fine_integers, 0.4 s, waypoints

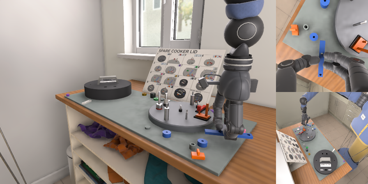R 768 -431 41, 4 4 -100, 64 76 6, 8, tips 0 -17 159, 15 14 160, -15 14 160. Base. Camera 362 -701 278, 43 86 -27, 89 -45 -1
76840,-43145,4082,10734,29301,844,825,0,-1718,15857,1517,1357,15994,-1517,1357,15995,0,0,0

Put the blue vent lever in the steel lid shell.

77324,-35474,9466,14071,27852,768,0,0,-1304,15562,1517,1049,15811,-1517,1049,15812,-21,60,0
